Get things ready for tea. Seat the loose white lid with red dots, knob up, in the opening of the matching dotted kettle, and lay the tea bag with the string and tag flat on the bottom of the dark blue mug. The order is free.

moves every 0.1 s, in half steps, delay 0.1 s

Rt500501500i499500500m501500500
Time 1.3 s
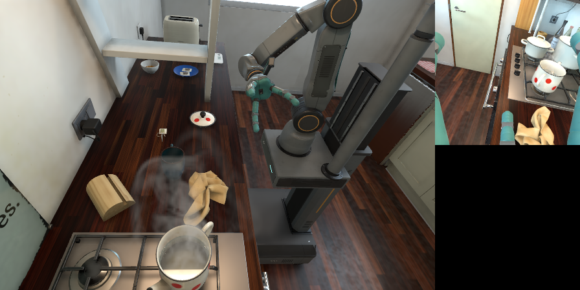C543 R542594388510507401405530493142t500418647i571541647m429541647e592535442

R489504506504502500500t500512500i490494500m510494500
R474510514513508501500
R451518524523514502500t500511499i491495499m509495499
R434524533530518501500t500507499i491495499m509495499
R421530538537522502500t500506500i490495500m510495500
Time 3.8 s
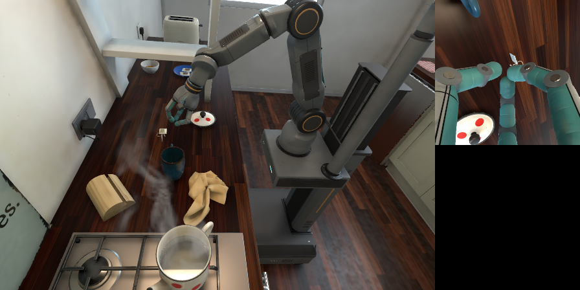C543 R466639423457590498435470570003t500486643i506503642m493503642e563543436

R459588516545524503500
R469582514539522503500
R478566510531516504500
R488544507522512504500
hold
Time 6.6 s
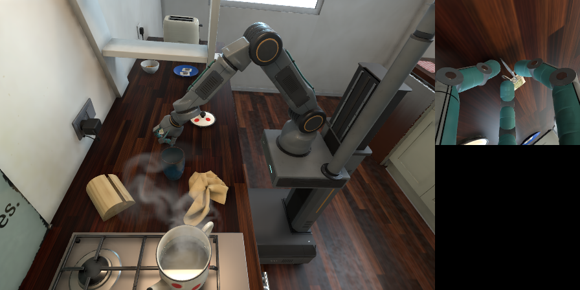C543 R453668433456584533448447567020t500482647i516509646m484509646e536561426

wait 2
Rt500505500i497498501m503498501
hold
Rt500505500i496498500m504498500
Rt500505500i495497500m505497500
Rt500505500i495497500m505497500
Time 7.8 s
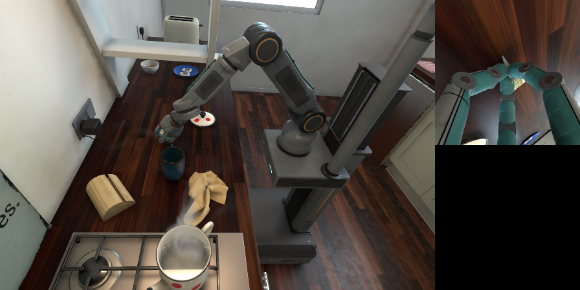C543 R453668433456584533448447567002t500492648i509505648m493504648e536561426

Rm507496499
Rt500515493i483491489m517491488
Rt500526485i470484477m528484474
Rt500532478i464480466m535481462
R501494503
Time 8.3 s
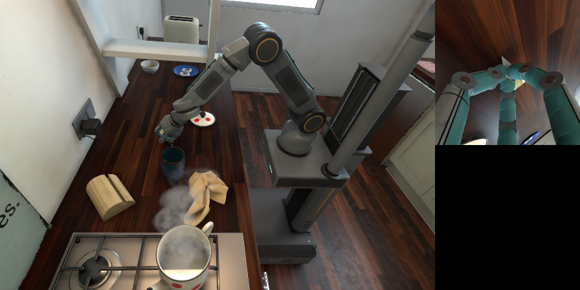C543 R453668433456584533448447567000t500493646i508504646m496503648e536561426

R499482511m534480464
R498464523
R496434542
R493410558497500501500
R490388568496498503500
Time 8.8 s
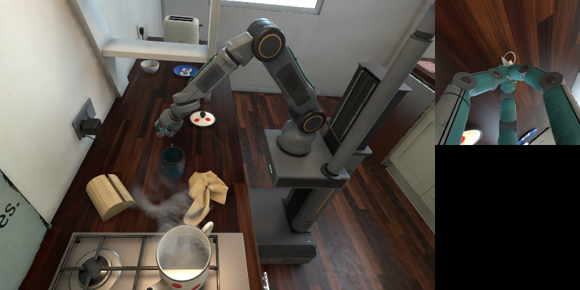C543 R452661438456584533448447567000t500495646i507504646m496503647e538559428

R492380569494498504500
R494378557493498506500
R497376539492498507500
R501378516492498507500
R504376495491498509500
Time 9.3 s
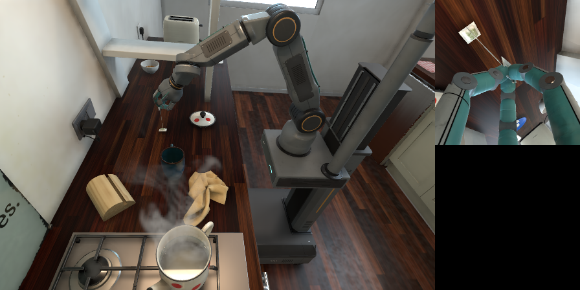C543 R450638449453584528448448568000t500495646i507504646m496503647e549550437

R509376476489498508500
R514378460489498508500
R520384443490498507500
R524396430490498507500
R530422412490498507500
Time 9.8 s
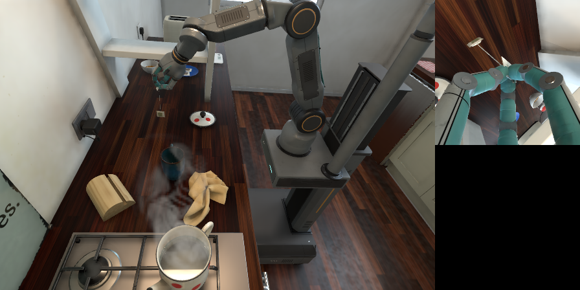C543 R453610442447582521451450571000t500495646i507504646m496503647e561543437

R535450402489498508500
R537476392489498508500
R540490386489498508500
R539496383490498507500
R539498383490498507500
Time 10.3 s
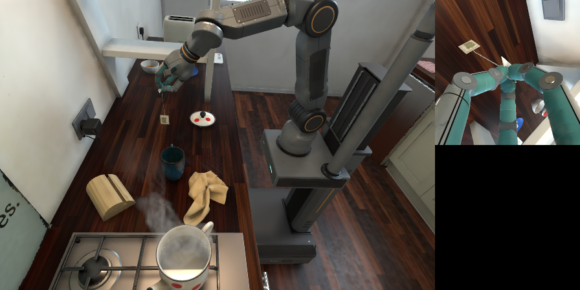C543 R460601420442580515453453574000t500495646i507504646m496503647e571540433

R539500388490498507500
R536500393489498508500
R533500405489496508500
R529500419489496508500
R523500436490496507500
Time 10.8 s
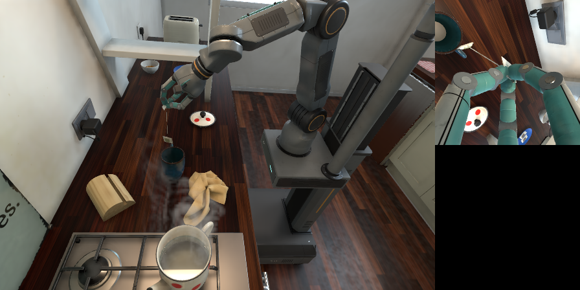C543 R468601396438578508454455577000t500495646i507504646m496503647e575539427

R518498451490498507500
R511500467491498505500
R507498479
hold
hold
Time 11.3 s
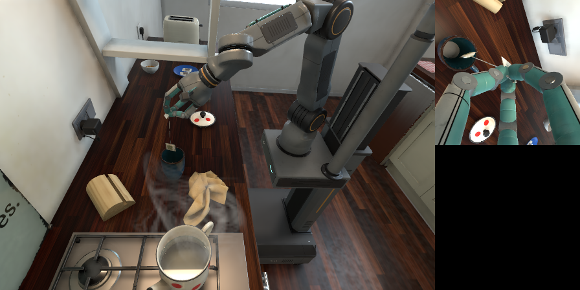C543 R471601387434575503455458578000t500495646i507504646m496503647e578539426

hold
hold
hold
hold
hold
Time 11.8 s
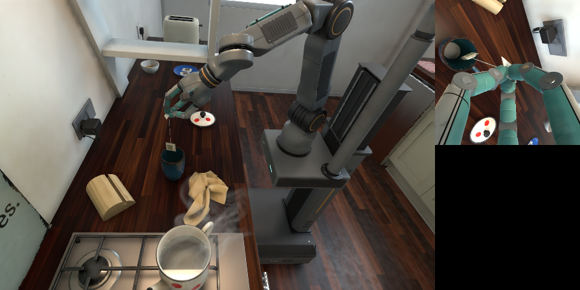C543 R471601387434575503455458579000t500495646i507504646m496503647e578539426

hold
hold
hold
hold
hold
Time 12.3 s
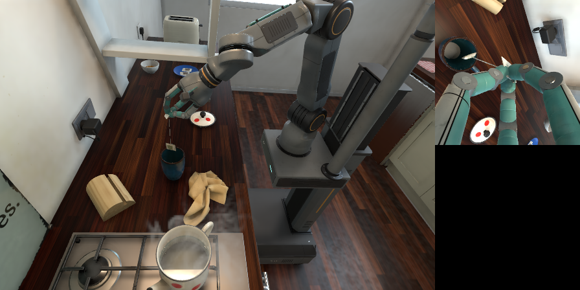C543 R471601387434575503455458579000t500495646i507504646m496503647e578539426

hold
hold
hold
hold
hold
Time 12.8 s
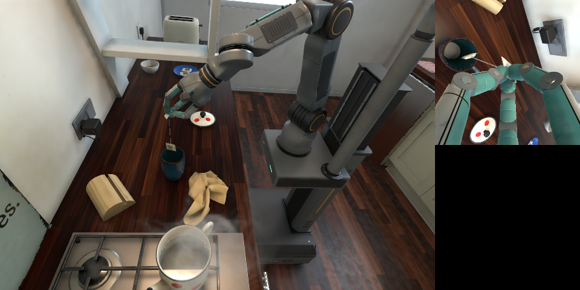C543 R471601387434575503455458579000t500495646i507504646m496503647e578539426

hold
hold
R501502503
R504512500
R509524500
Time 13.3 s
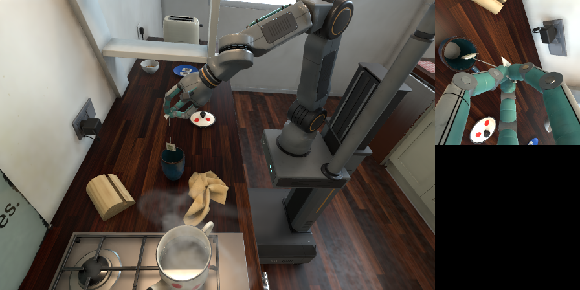C543 R471601387434575503455458579000t500495646i507504646m496503647e578539426

R510544502
R508558511
R508566526
R510562540
R511554543
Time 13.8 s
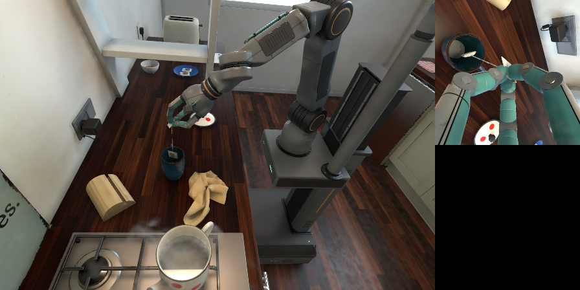C543 R473612389434575503455458578000t500495646i507504646m496503647e577539426

R509550537
R506556520
R502566510
R502572501
R499572497
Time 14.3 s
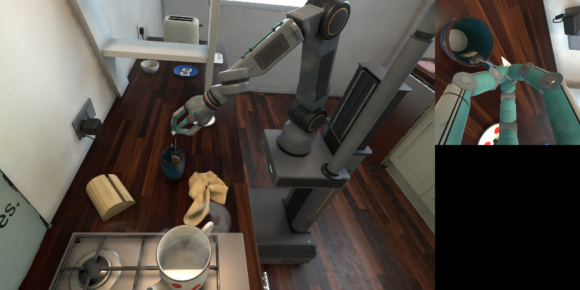C543 R474625394434575503455458578000t500495646i507504646m496503647e576539426

R498564490
R496556480
R491538463
R485522442
R480510416
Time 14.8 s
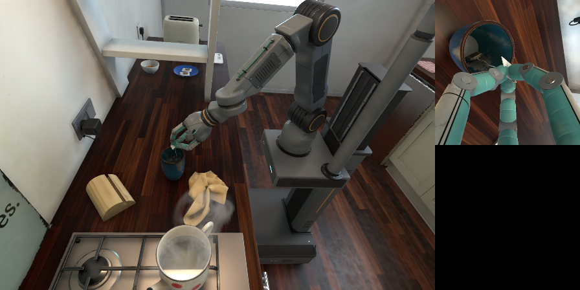C543 R473637390434575503455458578000t500495646i507504646m496503647e569542421

R476506400
R480504411
R485502438
R492498465
R495498482
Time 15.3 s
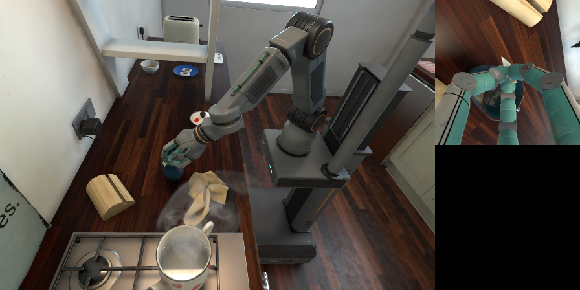C543 R469639372435576503455458578000t500495646i507504646m496503647e562548411

hold
R501498503
R508502530
R512508559
R510508578
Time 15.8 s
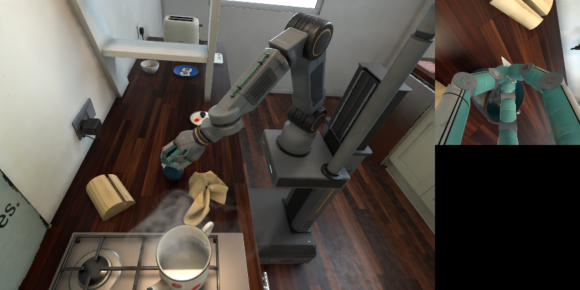C543 R469639371434575503455458578000t500495646i507504646m496503647e562548410

R500504581
R492500578
R490498575
R493498552
hold
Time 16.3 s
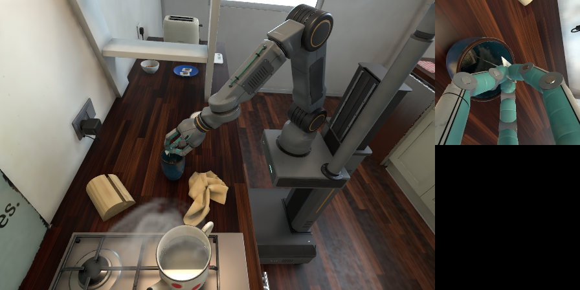C543 R468640389434575502455458579000t500495646i507504646m496503647e564545418

R500500509
hold
hold
hold
hold
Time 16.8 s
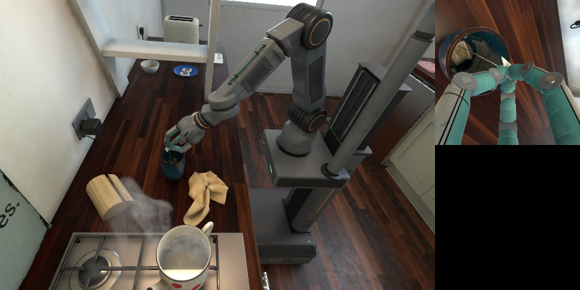C543 R468640391434575503455458578000t500495646i507504646m496503647e564545420

hold
R505498476
R508498451
R511498430
R511498428
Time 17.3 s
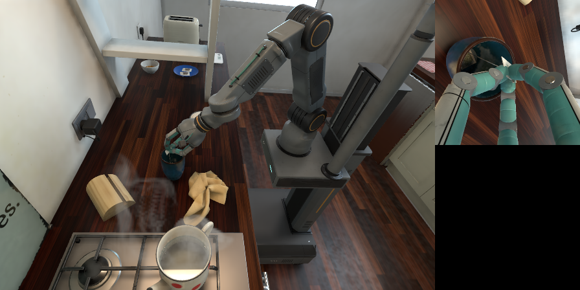C543 R469640388434575503455458579000t500495646i507504646m496503647e564545418

R506498443
R503500461
R498506477
R497510483
R498510490
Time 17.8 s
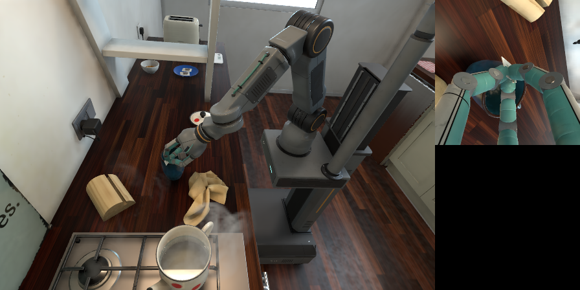C543 R470641375434575503455458579000t500495646i507504646m496503647e563547412

hold
hold
hold
R499496502t500528480i466480468m533480465
R499494502t500520486i474485478m525484476
R499492502t500503496i491495493m507495492
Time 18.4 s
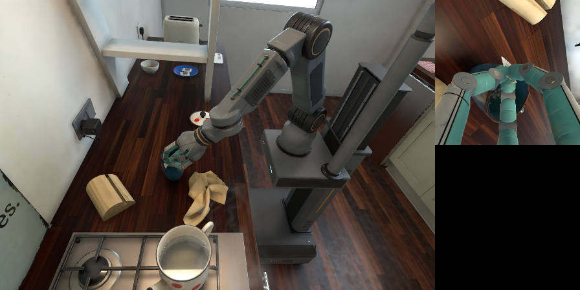C543 R470642374434575503455458578000t500495646i507504646m496503647e562548411

R501492503t500491500i505502500m493503499
R501490503t500490501i507503501m491505500
R501486503i507504501m490506500
R500476500m494504501
R500466500i501501500m498501500
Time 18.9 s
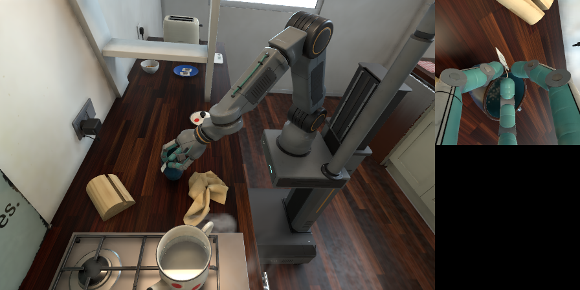C543 R469640374434575503455458578014t500485646i513507646m487507646e562548411

R502456501
R501452503
R501454503
R499464502
R501478503
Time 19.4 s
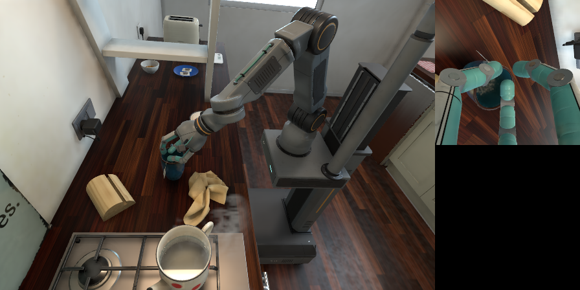C543 R470631374434575503455458578016t500484647i514508646m486508646e565546414

hold
hold
hold
hold
hold
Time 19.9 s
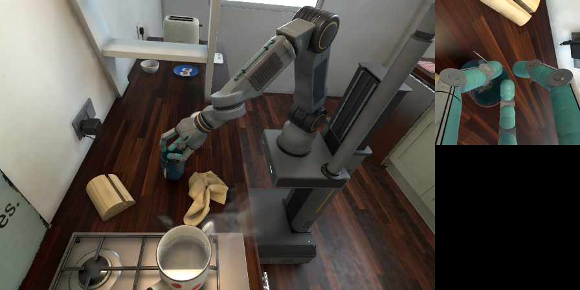C543 R470629374434575503455458579016t500484647i514508646m486508646e566545414

hold
hold
hold
hold
hold
